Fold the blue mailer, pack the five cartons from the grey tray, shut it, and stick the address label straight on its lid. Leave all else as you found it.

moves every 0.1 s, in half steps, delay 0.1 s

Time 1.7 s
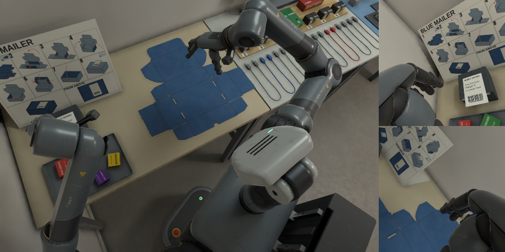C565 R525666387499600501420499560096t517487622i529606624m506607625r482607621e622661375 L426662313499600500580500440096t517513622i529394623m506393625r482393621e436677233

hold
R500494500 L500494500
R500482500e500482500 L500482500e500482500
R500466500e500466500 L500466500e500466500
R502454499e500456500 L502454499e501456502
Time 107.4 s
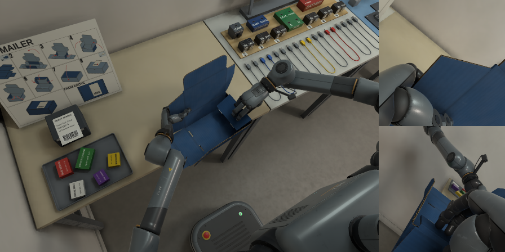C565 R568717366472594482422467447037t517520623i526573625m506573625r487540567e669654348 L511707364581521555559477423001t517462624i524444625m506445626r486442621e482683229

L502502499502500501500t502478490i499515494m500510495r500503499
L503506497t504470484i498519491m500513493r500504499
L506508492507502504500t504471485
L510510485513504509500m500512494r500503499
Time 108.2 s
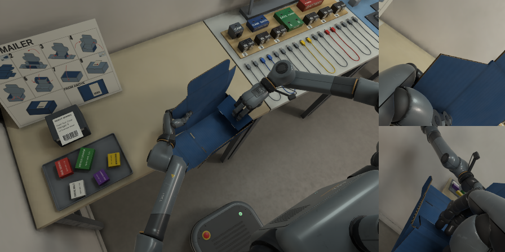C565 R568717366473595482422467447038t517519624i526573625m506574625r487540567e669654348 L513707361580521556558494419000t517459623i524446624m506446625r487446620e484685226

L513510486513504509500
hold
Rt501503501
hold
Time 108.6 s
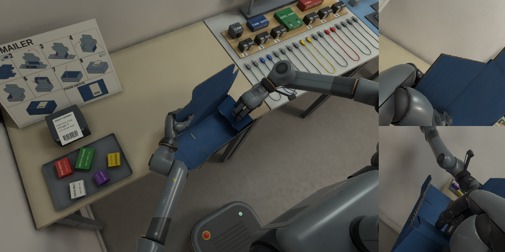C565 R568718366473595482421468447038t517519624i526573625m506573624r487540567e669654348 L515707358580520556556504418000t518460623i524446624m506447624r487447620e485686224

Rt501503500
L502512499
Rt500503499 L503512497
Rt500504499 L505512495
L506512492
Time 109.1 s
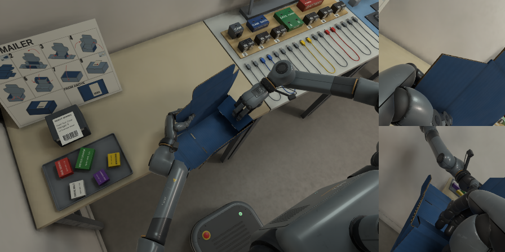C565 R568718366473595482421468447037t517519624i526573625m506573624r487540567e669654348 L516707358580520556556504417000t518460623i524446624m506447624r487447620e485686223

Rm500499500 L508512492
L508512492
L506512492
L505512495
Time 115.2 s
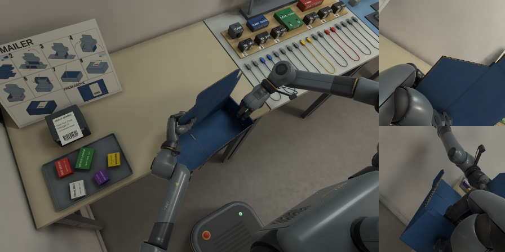C565 R572722367477597488425474439003t517540621i525559625m506560625r486542554e668653349 L517707355580520556556505418000t517460623i524447624m506447625r487447619e486687221

hold
R496522501491498496500t502513495i499491497m500492496r500500501
R499524502487498499500t501500500i500499500m500499500r500500501
R498524501489500497500t500499500i500501500m500501500r500499500
R498524501494500493500t500499500i500502500m500502500r500500499
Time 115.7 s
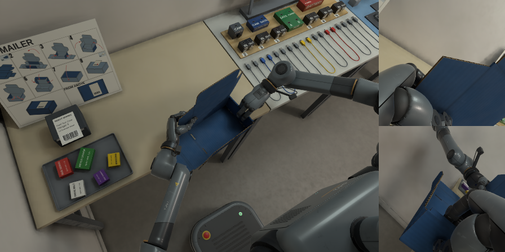C565 R572722367475596485426471439005t517539621i525560625m506560625r487542555e668655348 L517707355580520556556505418000t517460623i524447624m506447625r487447619e486687221

R496524499502500485500t500499500i500502500m500502500
R496524499508500475500t500499500i500502500m500503500r500501500
R496524499513500470500t500493501i500505499m500505499r500500504
R496526499515500469500t500491502i500505499m500505499r500499510 Lt505471486i499516493
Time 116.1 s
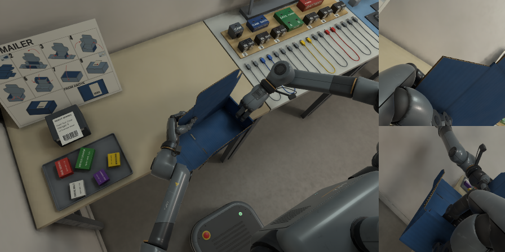C565 R572722367480597489424478439011t517536621i525563625m506563625r486541552e667653350 L517707355580520556556505418000t517460623i524447624m506447625r487447619e486687221

R495526497513500472500t500492502m500502499r500500514
R502522499508500477500t500496501r500500512
R506520500502500485500i500499500m500499500r500501514
Rr500501513
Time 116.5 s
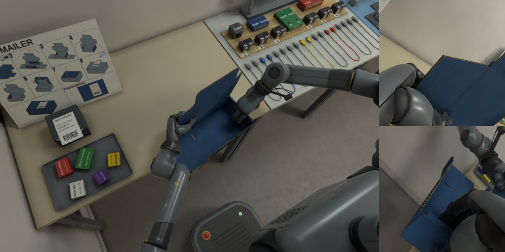C565 R570723367496600501422497438024t517528623i525568624m506568624r487540560e664647352 L517707355580520556556505418000t517460623i524447624m506447625r487447619e487687221

R506520500r500502512
Ri500498500r500503511
R504522499t500502500i500500501m500499500r500501506
R502514499498500494500t500504500i500501500m500499500r500500502
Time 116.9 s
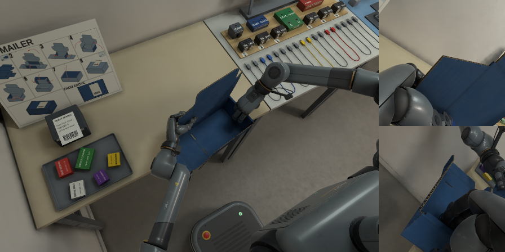C565 R571722367497600501422499438024t517527623i525568625m506568625r487540566e664647353 L517707355580520556556505418000t517460623i524447624m506447625r487447619e486687221

R502504501m500501500r500500501
R502500501t500504500i500500499m500501500r500500501
R501500502497502497500t500503500r500501500
Rt500503500r500501500
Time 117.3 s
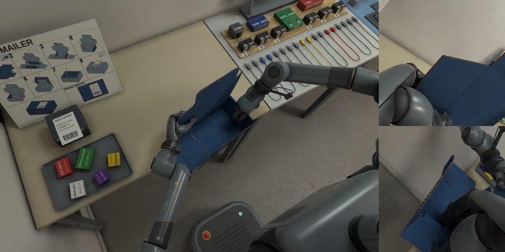C565 R571721367499600501422500438021t517531623i526569625m506569625r487540567e664646353 L517707356580520556556505417000t517460623i524447624m506447625r487447619e487687221

R500502500499500498500t501505499i500497500m500496499
Rt502519493i499490498m500490496r500500498
Rt504530486i499484495m500485493r500500497
R502498499495500505500t504532484i499486495m500487494r500500497
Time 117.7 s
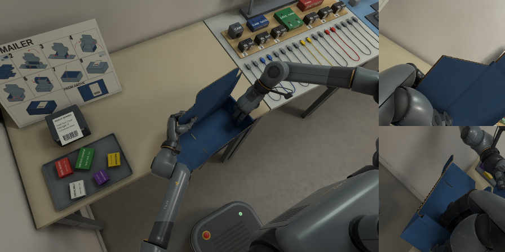C565 R571721367500600501421500439015t517534623i525565624m506565624r487541566e664646353 L517707356580520556556505417000t517460623i524447624m506447625r487447619e487687221

R502496499489500513500t504530485i499490496m500491497r500500497
R501496502484500519500i499492497r500500497
R501496502481500524500i499491497
R501496502478502527500t503527487i499490497m500491497r500500497
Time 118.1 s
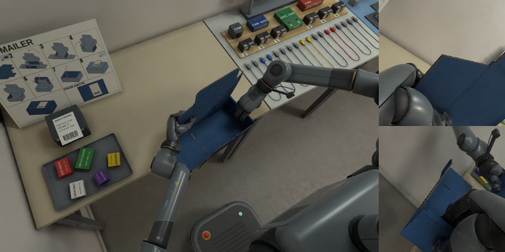C565 R571721367492599494422490438004t517540621i525560622m506560622r487542561e666649351 L517707356580520556556505417000t517460623i524447624m506447625r487447619e486687221

R501494504478502527500t503526487i499489496m500490496
R499494504482500526500r500501497
R496498501485500521500
R496502499497500505500
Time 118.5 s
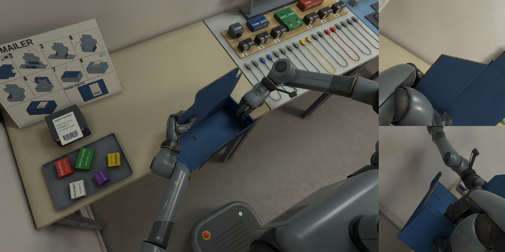C565 R572720367474594480426467442004t517541621i525561623m506561623r487542558e668655348 L517707356580520556556505417000t517460623i524447624m506447625r487447619e486687221

R493504498513500486500
R491508496520500476500
R490512494521500472500
R490514494521500470500
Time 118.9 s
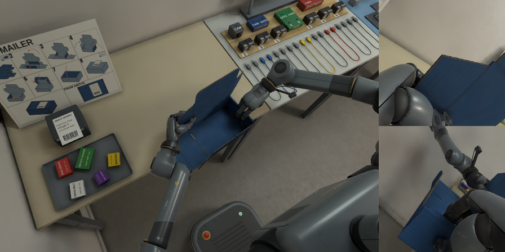C565 R572721367480597485424475440004t517541621i525561623m506561623r486542556e667653349 L517707356580520556556505418000t517460623i524447624m506447625r487447619e486687221

R491518496521500470500
R491522498521500470500 Lt505472486r500505497
R493524498519500472500
R496526499511500480500
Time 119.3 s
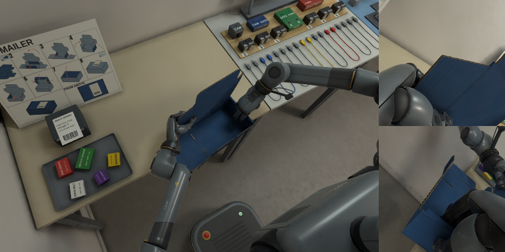C565 R571722367500600502421502439003t517540621i525560623m506560622r486543556e663646353 L517707355580520556556505418000t517460623i524447624m506447625r487447619e486687221

R499526502506500490500
hold
hold
R499526498499502496500t503521491i499493498m500493498
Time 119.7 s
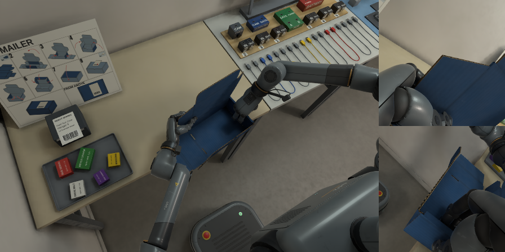C565 R571722367508599508421512439004t517539621i525559622m506559621r486543557e661644355 L517707355580520556556505418000t517460623i524447624m506447625r487447619e486687221

R501526496499504498500t501507497i500497499m500498499
R503526495495502503500t500500499i500501500m500501500
R503522497491500506500t501500500i500502501m500502501
R506514498490500509500t501501500i500504501m500503501 Lm500509496r500503498
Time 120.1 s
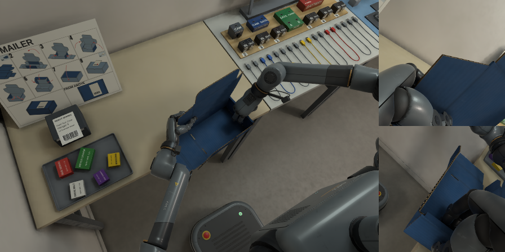C565 R570723366507599507420510440007t516535622i525558622m506558620r486543556e661644354 L517707355580520556556505418000t517460623i524447624m506447625r487447619e486687221

R506510500489500511500t501501499i500504500m500503500 L503502503
R506504500492500508500t500501499m500503500
R507498502i500500499m500501500 L503502503
R505498503t501503499i500498500m500499500
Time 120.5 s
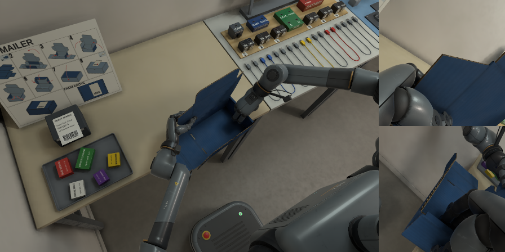C565 R570723366500600502421501439014t517532622i525563622m506562621r486543556e664646353 L517707356580520556556505417000t518460623i524447624m506447625r487447618e486687221

Ri500497500r500499501
R498500499t501503499
hold
R500500500t500495502i500505503m500504504r500498510
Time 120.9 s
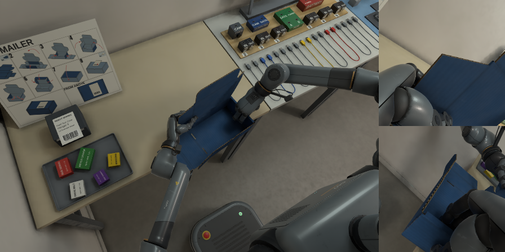C565 R571723366500600501420501440011t517533622i525560622m506561621r487542557e664646353 L518707356581520556556505417000t518460623i524447624m506447625r487447618e487687221

R501494504498502501500i500500503m500502504 L500498500
R502492508i500500502m500500503 L500494500
R502496508499502498500i500495500m500496500 L500492500
Rt500499500m500494500 L499492502
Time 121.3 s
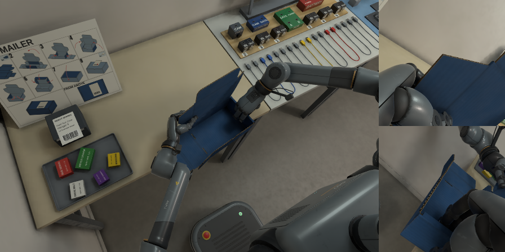C565 R571721367500600501420500440017t517528624i525561625m506563625r487540566e665646352 L518706356581520556556504417000t517460623i524447625m506447625r487447618e487687221

R498500501500504500500t501509498i500496498m500497498r500500499 L497496505500502500500
R498500499500506500500t502520494i499491496m500493496r500500497 L496498509500506500500
R498500499500508500500t503529489i499487495m500489494 L493500514500508500500t504472486m500509495r500501499
R496500499500510500500t503526489i499487495m500489494r500500497 L492500517500510500500
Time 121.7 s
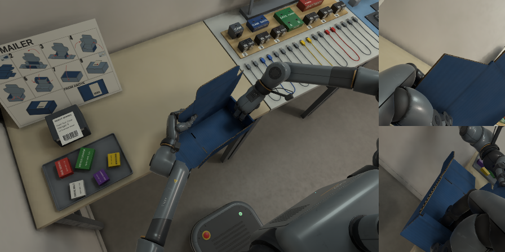C565 R571721367500600501418501443005t517536622i524557623m506558623r487540565e665645353 L517705358582520554554504416000t518460623i524446625m506447625r487448618e484685223

R496500499500510500500i499486494m500488494r500500497 L494500518500510500500
R496500499500510500500i499485494r500500497 L494500516500510500500
R496500499500508500500t503523490i499486495m500489495r500500497 L493500514498510501500
R497500497500506500500t503521491i499487495m500490496r500500497 L495500512498508501500
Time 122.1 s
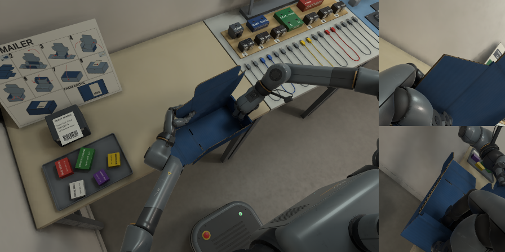C565 R570721367500600500414500449004t517537622i524557624m506557623r487540561e665645352 L516705361586520548548505412000t517460623i524447625m506447625r487447618e477676231

Rt503520492i499488495m500491496
R500500500t502517494i499489496m500492497r500501498 L498500501
R500498500t502515494i499490496m500493497
Rt502514495i499491497m500494497r500501499
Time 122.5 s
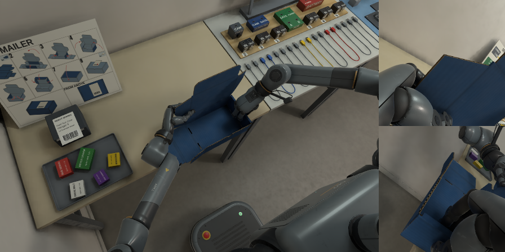C565 R570721367500600500413500451005t517536622i524557624m506557624r487541558e666645352 L515705362587520546546504411000t517460623i524447625m506447625r487447618e474672235

Rt502513496i499492497r500501499
Rt501512496m500495498r500501499
R501500498r500501499
Rt501512496 Li499517492r500501500
hold
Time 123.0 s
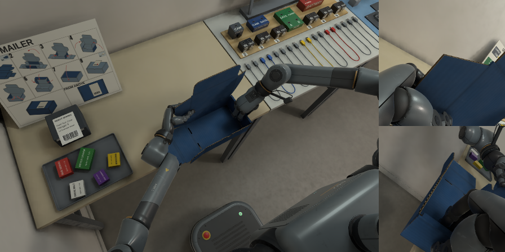C565 R570721366500600501413500451005t517536622i524557624m506558624r486543557e666645352 L515705362587520546546504411000t517460623i524447625m506447625r487447618e474672235

hold
Rt501506498i500496499m500497499 L498502499493494498500t502485495i499509497m500505498r500501500
Rt500501500i500499500m500499500 L497506497488488495500t500499500i500500501m500501500r500500499
Rt500499500i500501500m500501500 L497504495491490496500t500501500i500499500m500499500r500499500
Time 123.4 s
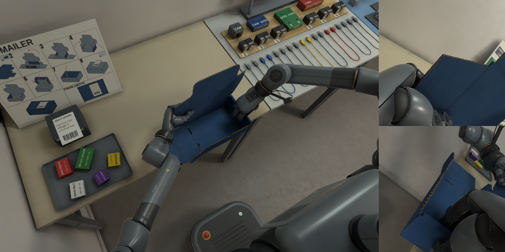C565 R570721366500600500413500451006t517536622i524557624m506558624r486543556e666645352 L515706362586521548548501413000t517461624i524447625m506447625r487447619e475673234

R501498498t500499500i500502500m500502500 Lt500500499i500498499m500498499r500498500
R501494502t500498500i500502500m500502500 Lt500501499i500497499m500498499r500498500
R500482506502498501500t500497500i500502500m500503500 L498500501t501501499i500497500m500497500r500497500
R493446504t500495500i501506500m500506500r500499504 L486496493t500508500i501492500m500491500r499490501
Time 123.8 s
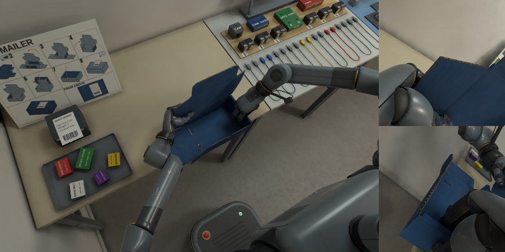C565 R570720366500600501413501451011t517533623i525560625m506561624r486543556e666644352 L514706362584521550551498414003t517464623i524444624m506444624r487444618e477676231

R481418499502502501500t500495501r500499505 L473492483t500513500i501487500m500487500r499489502
R447434494505508503500r500499505 L455488471t500516500i502484500m500484500r499485502
R414474490508512506500i500502500r500499505e452492523 L439486465t500511500r499487501
R409516491508512506500t500499500r500499505 L432486462
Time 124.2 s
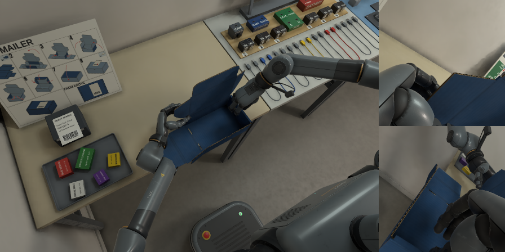C565 R562707366498600504411500454022t517528624i525566625m506566624r487541562e665639353 L507704357584521550551498414033t517478623i526429624m506429625r485429621e473670229

R424548495507512504500 L435488466501502502500r500498500
R458580497 L449494480501512512500
R487596499503502503500r500500501 L463500493504522522500
R502580501 L469506500505526528500
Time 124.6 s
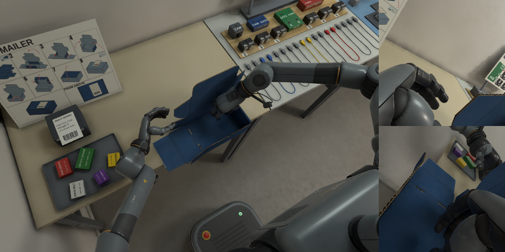C565 R548719365496600508409500460023t517527624i525566625m506566624r487541566e653644357 L494702351585526545547502412040t517482623i526426624m506425625r485425621e468655227

R504550501 L473510499503526528500
R502530499 L475508498503528528500
R499520496 L474506497505528528500
R499510498 L477504498505526528500
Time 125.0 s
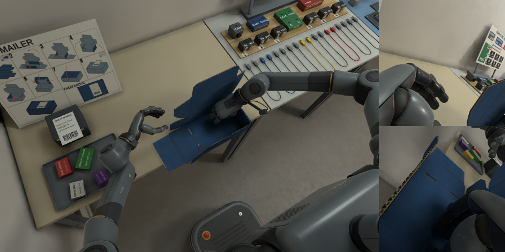C565 R548729365495599509409499460023t517527624i525566624m506566624r487541567e651651356 L488704351585543529526513404040t517482623i526426624m506425625r485425621e466648236

R502510499 L481504499505526528500
L483504498503528528500
Ri500502500 L483506498503526528500
L487504497505526526500
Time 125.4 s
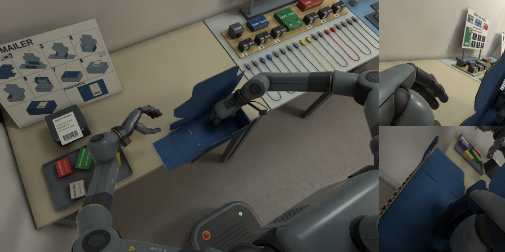C565 R548729365495599509408499460023t516526624i525565624m506566624r487541567e651651356 L484705349579560515504519402040t517482623i526426624m506425625r485425621e466645243

Ri500502501 L489504497505526526500
Rt501501500i500502501 L491502496505526528500
L495504495505528528500
Rt501502500i500503501 L495504495503526528500
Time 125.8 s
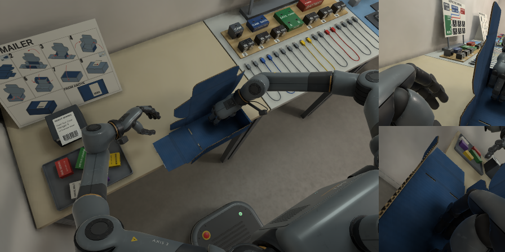C565 R548729365495599509409499460023t516526624i525565624m506566624r487541567e651651356 L482707348567574503480522404040t517482623i526426624m506425625r485425621e466642249

L497502495503526528500
L498502494505526528500
L500504494505526528500
Ri500504501 L501506496505526528500
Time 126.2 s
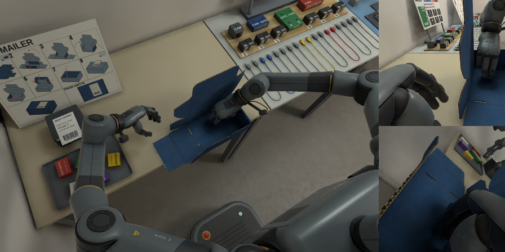C565 R548729365495599509409499460023t517527624i525566625m506566624r487541567e651651356 L480708346549587494458518411040t517482623i526426624m506425625r485425621e467638252

Rt501502500 L499506496505526528500
L497508497503526528500
L491514498503526528500
L474526505505524528500
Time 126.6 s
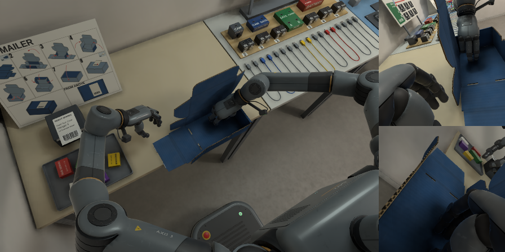C565 R548729365495599509409499460023t517527624i525566625m506566624r487541567e651651356 L480710345528595490438510422040t517482623i526426624m506425625r485425621e467635255

Ri500504501 L461534510505522526500
L473524509502514516500
hold
Ri500505501
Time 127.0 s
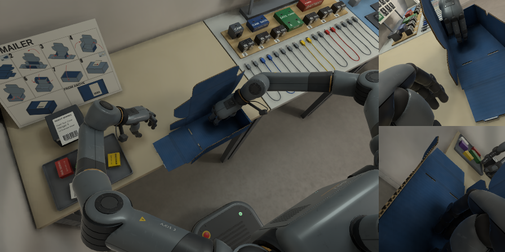C565 R548729365495599509409499460023t517527624i525566625m506566624r487541567e651651356 L474715346512599490428501431040t517482623i526426624m506425625r485425621e469636260

L498502501
L498502501
hold
hold
Lt504498501i500496501m500499500
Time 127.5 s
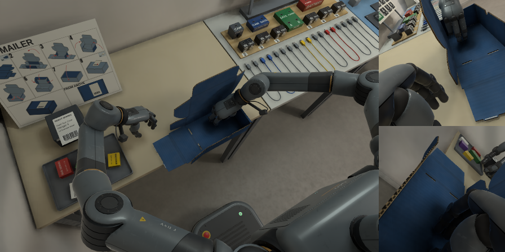C565 R548729365494599509409499460023t517527624i525566625m506566624r487541567e651651356 L474715346512599490428501431040t517482623i526426624m506425625r485425621e469636260

Rt502502499 Lt527485499i502480500m500487503r500495501
Lt548464487i504460493m500462501r498480501
Lt547445470i506445477m500442490r496459496
Rt500499500 Lt520438458i505459477m500445479r495448484
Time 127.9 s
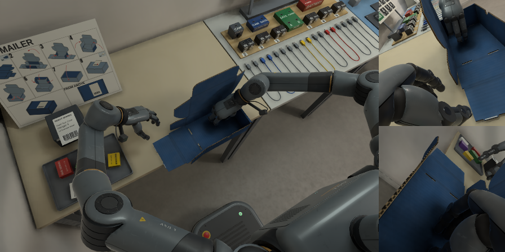C565 R548729365494599509409498460021t518529623i525566625m506566624r487541567e651651356 L473715346512599490428501430047t558458617i529394622m506397628r484411622e469636260

Rt499498501i501506501 Lt493450464m500468482r496460481
Lt485472480i501491492
Rt498498501 Lt492492496i500497497m500498499
Lt496503505i499505506m500525515r501508506
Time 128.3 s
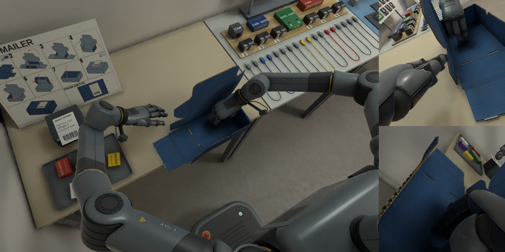C565 R548729365494599509409498460021t518529623i525567625m506566624r487541567e651651356 L473715346512599490428501430027t563400576i533360600m506354608r479363604e469635260

Lt492511513i498517514m500579511r505547518
Rt498497500 Lt484516515i497522516m500600471r508590495
Lt478517511m500571444r507583454
Lt482512506i499509505m500525453r503546443
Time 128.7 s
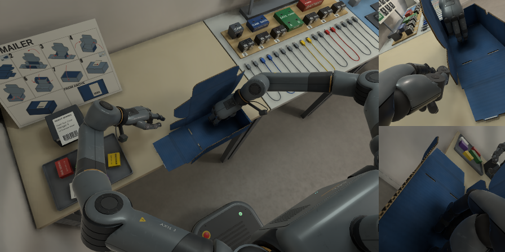C565 R548729365495599509408499460022t517528623i525567625m506566624r487541567e651651356 L473715346512599490428501431000t550413591i531380615m506451602r486439612e469636260

Rt499497500 Lt491506502i499508504
Lt497504502m500500493
Lt498502502m500499495r500499494
R502512501t500499501 L502516499t498501500i500502501m500499496
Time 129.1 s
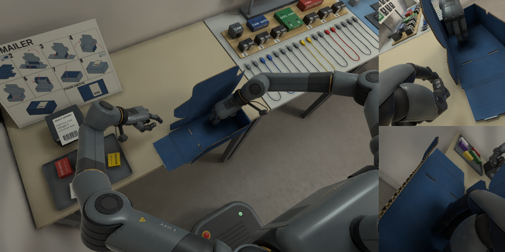C565 R548729365494599509409498460024t516526623i525567625m506566624r487541567e651651356 L473715346512599490428501430000t537422595i530389620m506460568r487463563e469636260

R502516501t501502500i500501500m500499500 L505544495502498499500
R502518501t501507499i500497499m500497499r500500498 L516556500t500500499
Rt501508498i500496499m500496499r500500497 L535546515500498500500
R502518501499500498500m500498499r500500497 L548534531
